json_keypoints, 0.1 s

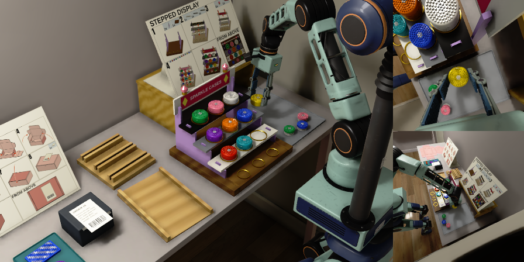R 528 -198 120, 3 16 -99, 99 -12 1, 53. Base. Camera -464 1112 1206, 56 -56 -61, -71 -70 -1
{"arm": {"points": [524.2, -217.9, 238.7, 491.5, -193.7, 119.9, 564.3, -202.7, 120.7]}, "base": [0.0, 0.0, 0.000]}

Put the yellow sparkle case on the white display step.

{"arm": {"points": [507.9, -221.1, 256.8, 472.4, -201.7, 138.5, 542.2, -199.8, 138.5]}}
